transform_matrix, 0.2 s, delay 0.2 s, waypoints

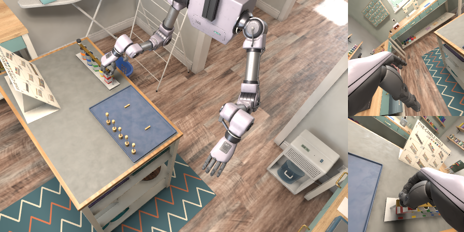R 455 -385 133, 1 1 -100, 83 -55 0, 0, tips 25 44 120, 21 56 124, 5 59 125, -12 43 56, -28 40 51. L 593 426 294, 0 0 -100, -100 0 0, 96, tips 15 12 123, 26 -105 124, 5 -106 125, -16 -106 122, -40 -102 103. Base. Camera 1128 526 1292, -49 -30 -82, -63 77 9
right matrix: 0.551 0.835 0.008 0.455 0.834 -0.551 0.010 -0.385 0.012 0.001 -1.000 0.133; gripper: 0.000; thumb: 0.025 0.044 0.120; index: 0.021 0.056 0.124; middle: 0.005 0.059 0.125; ring: -0.012 0.043 0.056; little: -0.028 0.040 0.051
left matrix: 0.000 -1.000 0.001 0.593 -1.000 0.000 0.001 0.426 -0.001 -0.001 -1.000 0.294; gripper: 0.096; thumb: 0.015 0.012 0.123; index: 0.026 -0.105 0.124; middle: 0.005 -0.106 0.125; ring: -0.016 -0.106 0.122; little: -0.040 -0.102 0.103
base: 0.000 0.000 0.000

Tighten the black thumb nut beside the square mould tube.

right matrix: 0.513 0.858 0.001 0.452 0.858 -0.513 -0.002 -0.390 -0.001 0.001 -1.000 0.135; gripper: 0.039; thumb: 0.016 0.019 0.125; index: 0.023 0.074 0.125; middle: 0.005 0.073 0.125; ring: -0.012 0.042 0.065; little: -0.027 0.037 0.059
left matrix: 0.000 -1.000 0.000 0.592 -1.000 0.000 0.000 0.425 0.000 0.000 -1.000 0.293
